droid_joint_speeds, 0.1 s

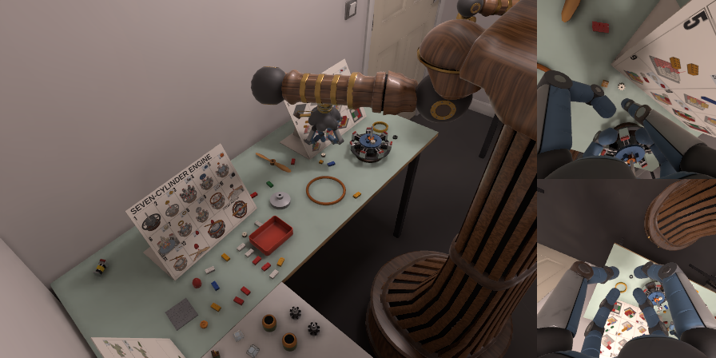R joints 76 79 -88 143 84 -100 -18, 435 -301 1116, 0 0 -100, 10 100 0, 43, tips 0 -32 179, 32 0 179, 0 31 179, -32 0 179. L joints 42 89 -121 108 70 -53 -97, 642 165 901, 15 -9 -99, 98 16 13, 15, tips 0 0 179, 34 0 132, 0 -35 132, -34 0 132. Torso joints 443. Base. Camera -409 981 1965, 64 -32 -70, -52 -85 -9

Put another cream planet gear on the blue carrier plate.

[0.00, 0.00, 0.00, 0.00, 0.00, 0.00, 0.00, 0.78, 0.000, 0.000, 0.000, 0.000, 0.000, 0.000, 0.000, 0.000, 0.000, 0.000, 0.000, 0.000, -0.02, -0.05, -0.02, -0.07, -0.02, 0.02, -0.02, 0.92, 0.000, 0.000, 0.000, 0.000, 0.000, 0.000, 0.000, 0.000, 0.000, 0.000, 0.000, 0.000, 0.000, 0.000, 0.000, 0.00]
